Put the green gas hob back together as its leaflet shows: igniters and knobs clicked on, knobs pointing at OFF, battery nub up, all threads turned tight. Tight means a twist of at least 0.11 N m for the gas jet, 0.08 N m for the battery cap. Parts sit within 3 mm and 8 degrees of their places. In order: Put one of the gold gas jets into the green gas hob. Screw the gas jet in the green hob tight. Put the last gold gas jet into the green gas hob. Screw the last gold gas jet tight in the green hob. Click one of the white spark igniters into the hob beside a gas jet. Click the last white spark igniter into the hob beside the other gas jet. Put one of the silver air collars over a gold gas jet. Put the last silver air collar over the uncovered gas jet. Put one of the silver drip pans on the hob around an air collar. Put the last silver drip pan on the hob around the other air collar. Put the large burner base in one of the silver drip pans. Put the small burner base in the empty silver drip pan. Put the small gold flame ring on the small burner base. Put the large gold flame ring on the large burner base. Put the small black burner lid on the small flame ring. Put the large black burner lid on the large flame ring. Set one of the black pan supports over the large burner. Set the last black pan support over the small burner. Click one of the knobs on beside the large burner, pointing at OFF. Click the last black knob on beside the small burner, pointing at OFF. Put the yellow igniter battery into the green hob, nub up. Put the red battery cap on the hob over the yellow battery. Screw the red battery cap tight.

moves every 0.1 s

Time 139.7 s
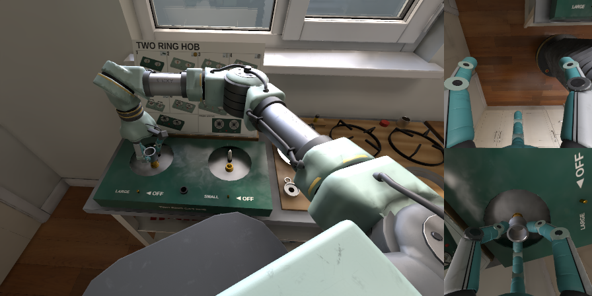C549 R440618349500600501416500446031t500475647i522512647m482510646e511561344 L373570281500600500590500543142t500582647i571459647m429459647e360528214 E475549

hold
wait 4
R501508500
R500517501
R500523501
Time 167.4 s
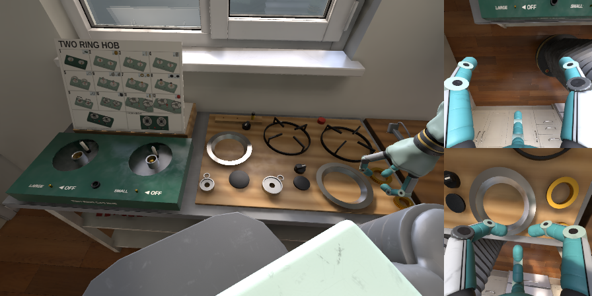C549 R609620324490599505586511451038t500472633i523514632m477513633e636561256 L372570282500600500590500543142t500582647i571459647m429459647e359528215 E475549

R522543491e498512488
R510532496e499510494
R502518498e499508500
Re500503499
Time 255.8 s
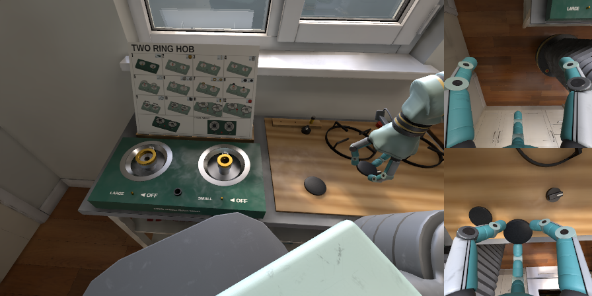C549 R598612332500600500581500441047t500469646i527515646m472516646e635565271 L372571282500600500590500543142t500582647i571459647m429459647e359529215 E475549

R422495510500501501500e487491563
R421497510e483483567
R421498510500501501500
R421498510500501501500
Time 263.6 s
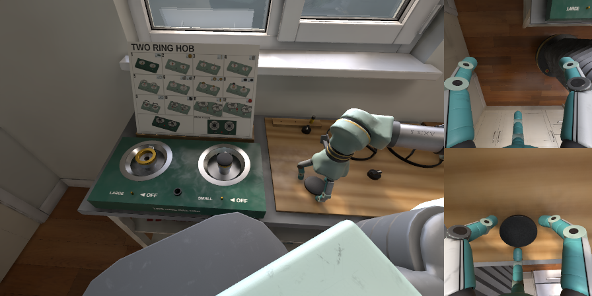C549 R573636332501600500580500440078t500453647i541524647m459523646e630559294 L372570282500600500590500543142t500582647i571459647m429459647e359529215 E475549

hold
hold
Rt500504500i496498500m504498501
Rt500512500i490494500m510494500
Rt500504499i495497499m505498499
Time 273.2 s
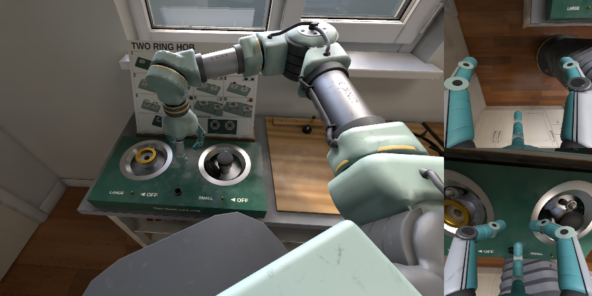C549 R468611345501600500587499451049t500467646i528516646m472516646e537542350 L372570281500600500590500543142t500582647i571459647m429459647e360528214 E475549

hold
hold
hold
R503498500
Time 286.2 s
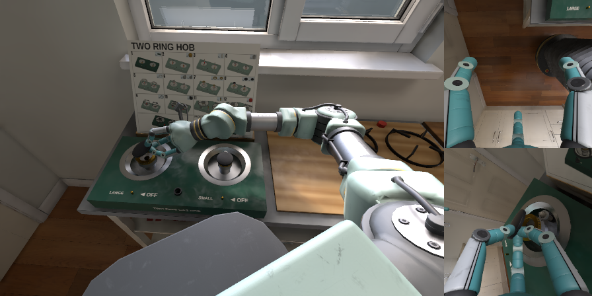C549 R445611349409541498541591501001t500486646i505503645m495502645e569585342 L373570281500600500590500543142t500582647i571459647m429459647e360528214 E475549

R501502499500500502500
R501504499500500503500
R500505499500500504500
R500506499500500504500
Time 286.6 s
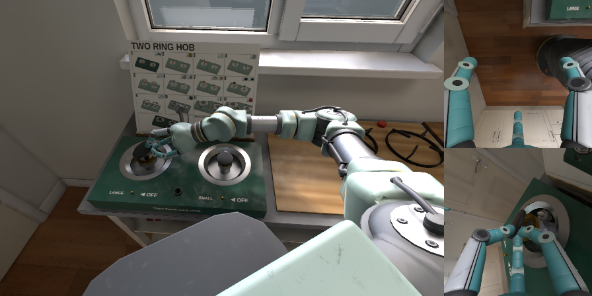C549 R445613349408538497538592501001t500486646i505503645m495502645e569586342 L373570281500600500590500543142t500582647i571459647m429459647e360528214 E475549

R500506499500500504500
R501505498500500504500
R501503499500500503500
R501503499
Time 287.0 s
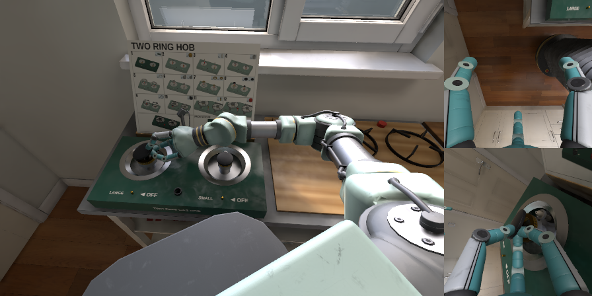C549 R444615349406534497534594501001t500486646i505503645m495502645e569589340 L373570281500600500590500543142t500582647i571459647m429459647e360528214 E475549

R501503499500500501500
R500502498
R500501498
R501500498
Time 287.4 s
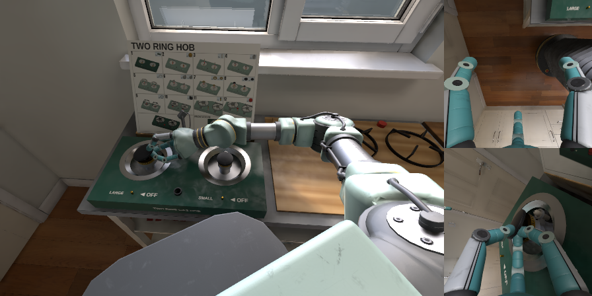C549 R444617349406534497534594501001t500486646i505503645m495502645e569590340 L373570281500600500590500543142t500582647i571459647m429459647e360528214 E475549

hold
hold
hold
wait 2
R500498498
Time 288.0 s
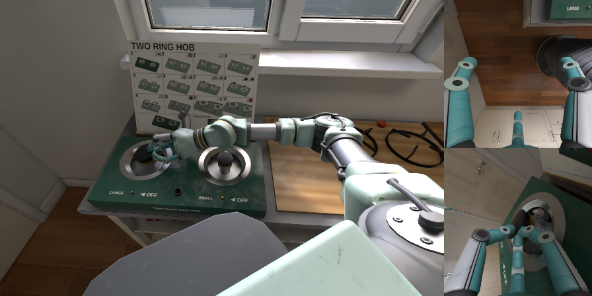C549 R444617349406534497533594501001t500486646i505503645m495502645e569590340 L373570281500600500590500543142t500582647i571459647m429459647e360528214 E475549

hold
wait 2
Rt500514493i482490487m518490487
R501497499t500505498i494496496m506496496
R501496499t500499500i501500500m499500500
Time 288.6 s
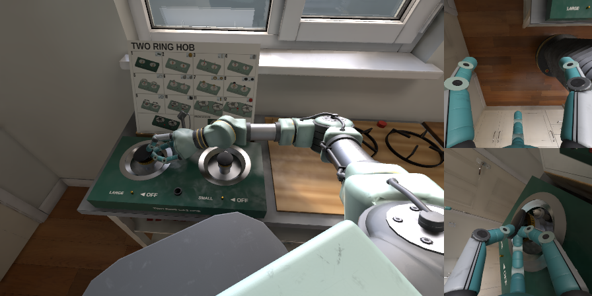C549 R444617349406533497533594501002t500485646i505503645m495502645e569590340 L373570281500600500590500543142t500582647i571459647m429459647e360528214 E475549

Rt500498500i502501500m498501500
R500497499t500497500i502501500m498501500
R500497498t500496499i503502499m497502499
R500497498t500493500i510506500m488507500
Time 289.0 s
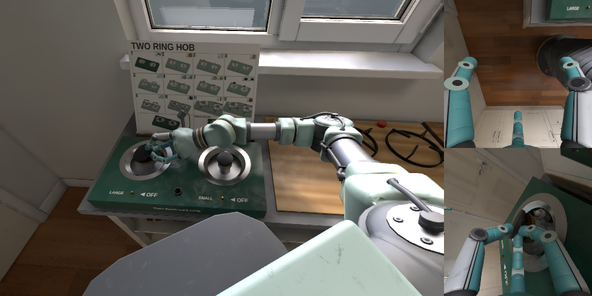C549 R444616349406533497533594501009t500482646i508505645m492505646e569590340 L372570281500600500590500543142t500582647i571459647m429459647e360528214 E475549

R500497498t500495500i511506501m486508500
Rt500499501m486507501
Ri506503501m493504501
R501498499i504502501m499500501
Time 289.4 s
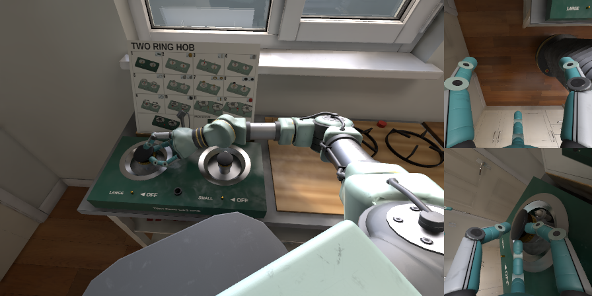C549 R444616349406533497533594501031t500478647i519511646m477513646e569590340 L372570281500600500590500543142t500582647i571459647m429459647e360528214 E475549

Ri503501500m503498500
Ri502500500m504498500
Rm504498500
Ri500499500m503498500
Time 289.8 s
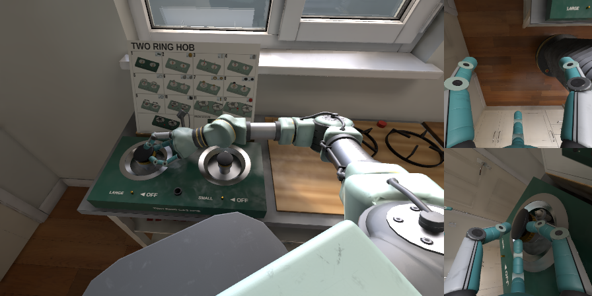C549 R444616349406533497533594501030t500478647i522512647m480512647e569590340 L372570281500600500590500543142t500582647i571459647m429459647e360528214 E475549

Ri499499500
Ri498499500
hold
Rt500494500i503502500m496502500
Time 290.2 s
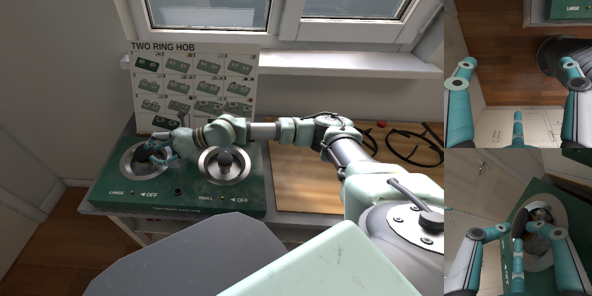C549 R444616349406533497533594501029t500478647i520512647m481511647e569590340 L372570281500600500590500543142t500582647i571459647m429459647e360528214 E475549

R501498499t500485500i511506500m486507500
R501497499t500485500i512507500m483509499
Ri511507500m484508499
Rm494503500
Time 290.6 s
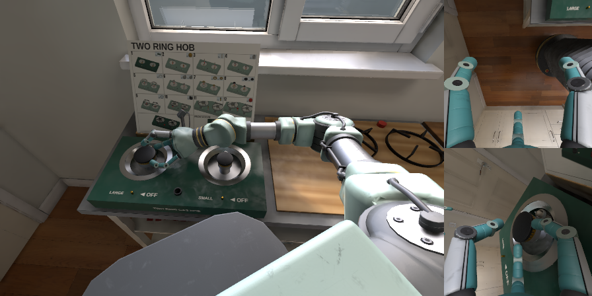C549 R444616349406533497533594501059t500463647i531518647m466519646e569590340 L372570281500600500590500543142t500582647i571459647m429459647e360528214 E475549

Ri502501500m501500500
hold
Ri499499500
hold
R501500498
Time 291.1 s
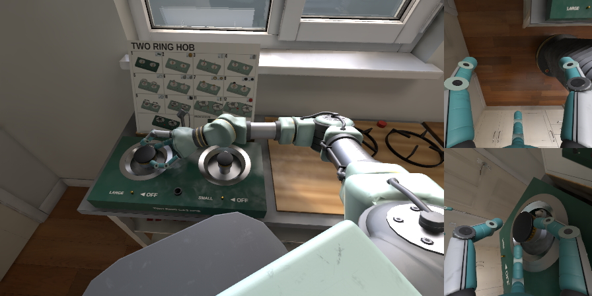C549 R444616349406533497533594501061t500462647i533519647m466519646e569590340 L372570281500600500590500543142t500582647i571459647m429459647e360528214 E475549

hold
R501501499
hold
hold
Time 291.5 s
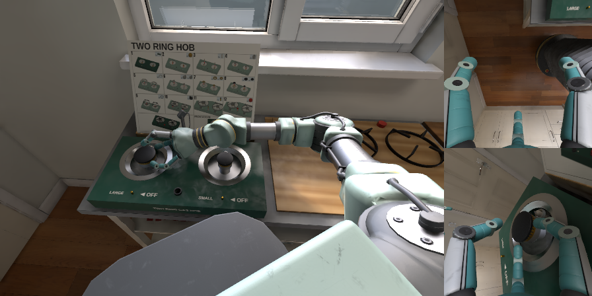C549 R444616349406533497533594501060t500462647i533519647m467519646e569590340 L372570281500600500590500543142t500582647i571459647m429459647e360528214 E475549

hold
R502497498t500494500i505503500m495503500
R505495498t500486500i512507500m488507500
R508493499t500479500i519511500m482511500
R512491500t500475500i522513500m478513500
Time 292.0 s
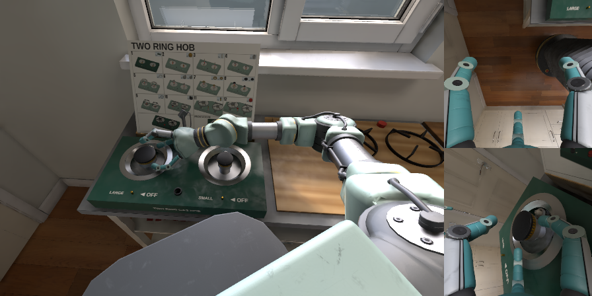C549 R445616349406533497533594501086t500448647i544525647m456526647e570589340 L373570281500600500590500543142t500582647i571459647m429459647e360528214 E475549

R521486501t500474500i523514500m477513500
R534482504500500499500t500481500i520512499m480511499
R553483507497501496500m488507499
R569488510494502493500t500493499
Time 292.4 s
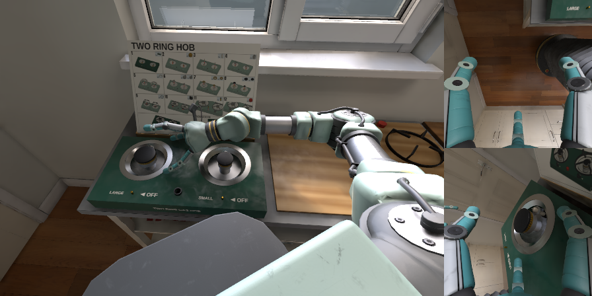C549 R456611351406535497535594500142t500421647i570541647m430540646e580584339 L373570281500600500590500543142t500582647i571459647m429459647e360528214 E475549

R579492511491504489500
R581495511489505487500t500498499
R580496512487506484500
R580497512486508483500t500501500
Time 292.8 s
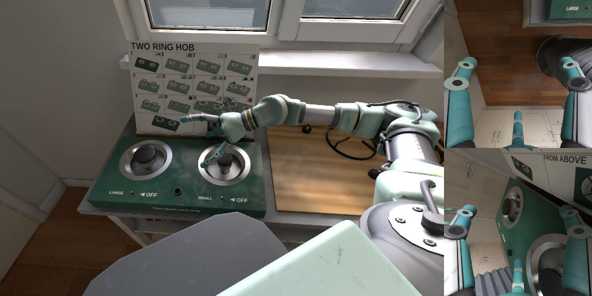C549 R484609356413549498548586486142t500418646i571541646m429541646e601573330 L372569281500600500590500543142t500582647i571459647m429459647e359528214 E475549

R580497513486509481500
R581498513486511480500
R581497513486512479500
R580498513486513479500
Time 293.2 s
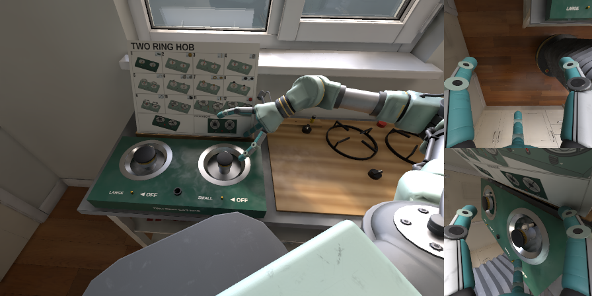C549 R514609360426567498563569465142t500418646i570541647m429541646e614562320 L372569281500600500590500543142t500582647i571459647m429459647e360528215 E475549

R579498513487514478500
R578498513488515478500
R578498513489516478500
R578498513490517478500
